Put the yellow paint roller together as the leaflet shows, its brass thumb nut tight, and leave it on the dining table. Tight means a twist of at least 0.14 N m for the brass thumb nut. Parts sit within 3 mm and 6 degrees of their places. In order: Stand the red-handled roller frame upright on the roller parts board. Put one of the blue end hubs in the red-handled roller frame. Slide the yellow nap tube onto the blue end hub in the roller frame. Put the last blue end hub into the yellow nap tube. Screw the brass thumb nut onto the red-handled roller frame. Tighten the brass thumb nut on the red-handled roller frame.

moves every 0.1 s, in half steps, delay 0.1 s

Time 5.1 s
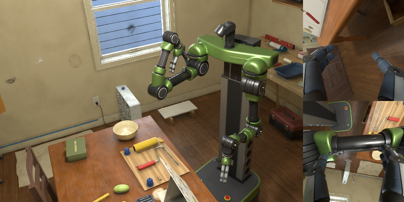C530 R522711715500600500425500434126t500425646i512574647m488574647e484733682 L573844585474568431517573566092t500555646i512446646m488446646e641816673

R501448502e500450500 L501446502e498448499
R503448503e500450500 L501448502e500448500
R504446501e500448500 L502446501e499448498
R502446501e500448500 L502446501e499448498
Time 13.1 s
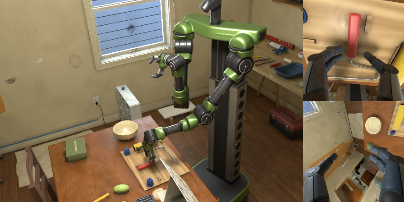C530 R478700686441565548519568429080t500451646i512547647m488547647e521756678 L461833631500600500455500589049t500534645i512467647m488467647e551761640

L512522501
L512532501
L510540501
L508540500
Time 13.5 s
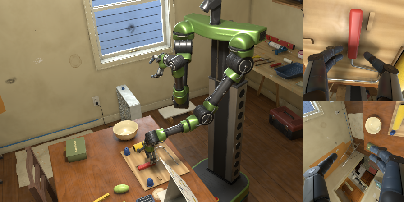C530 R478700687441565548519568429080t500451646i512547647m488547647e521756678 L463838631500600500455500589049t500534645i512467647m488467647e551761640

L504534501
L502524501
L502514501
hold
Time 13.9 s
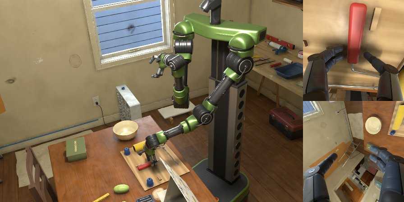C530 R478700686441565548519568429080t500451646i512547647m488547647e521756678 L463842631500600500455500589049t500534645i512467647m488467647e550760640

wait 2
Lt500496500i500504500m500504500
Lt500488500i500512500m500512500
Li500512500m500512500
Lt500488500i500512500m500512500
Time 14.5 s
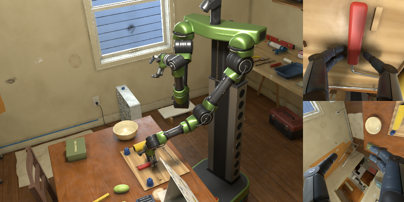C530 R478700686441565548519568429080t500451646i512547647m488547647e521756678 L463843630500600500455500589032t500525645i512475647m488475647e550760640

Lt500497499i500503499m500503499
Lt500488496i500509497m500509497
Lt500477490i500518493m500518493
Lt500471485i500523490m500523490
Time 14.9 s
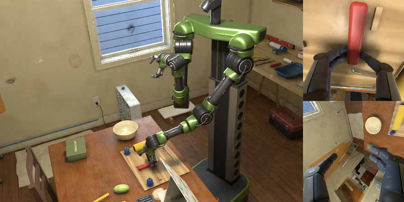C530 R478700686441565548519568429080t500451646i512547647m488547647e521756678 L463843631500600500455500589025t500521645i512479646m488479646e550760640

R502500501t500503500i500497500m500497500 L501496502
R498506493500496500500t500511500i500489500m500489500 L501494502t500472486i500524490m500524490
R492514483498490499500i500489500m500489500 L501488502t500473487i500525490m500525490
R482528466498482499500t500503500i500498500m500498500 L501478502499502502500
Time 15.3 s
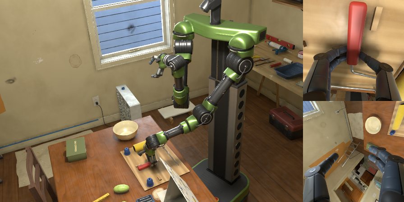C530 R477702685440566545521568430062t500460646i512539647m488539647e521756678 L463842631500600500455500589024t500520644i512479646m488479646e550760640

R474542450496474499500t500514498i500489499m500489499 L501468502497506503500
R467554438497470497500t500505499i500496499m500496499 L503456503494514509500
R464560431495466497500t500516497i500487498m500487498 L504444507490524514500
R463566428493464494500t500496500i500502500m500502500 L508436510484536523500
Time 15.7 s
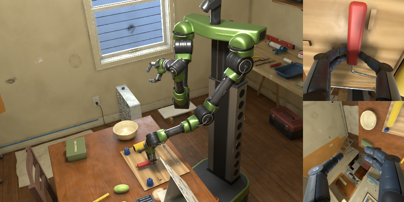C530 R472709675435567536532567433048t500468645i512533646m488533646e522760682 L463837631496600497461501592024t500520644i512479646m488479646e554763641

R463568428492464492500t500495501 L509432515478548529500
R460570430493464488500 L514430518473556534500
R460570430493464486500 L515428522468564537500
R460572430491464485500 L519426523465566539500
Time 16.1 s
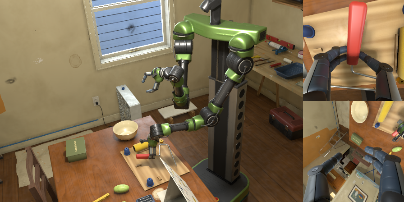C530 R465721663433572520549562439055t500463646i512536646m488536646e522764687 L465825633475596487489510599023t500520644i512479646m488479646e564770646

R460574430490464483500 L519426523465568540500
R460574430490466483500 L519430523465568540500
R463574428490466481500 L519432521464568542500
R467574427489466481500 L520438520464568542500
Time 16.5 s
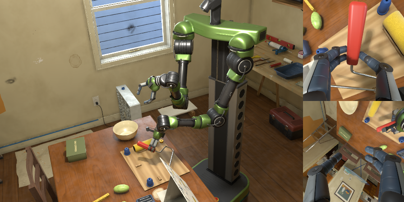C530 R458734650438579504565554447056t500463646i512536646m488536646e519766691 L467813637447584484522532592023t500520644i512479646m488479646e575775650

R471574427489468481500 L520442518466568545500
R476576426489468481500 L518448517467566547500
R478576424489470481500 L519454515467566549500
R485578422489472481500 L519462515468566552500
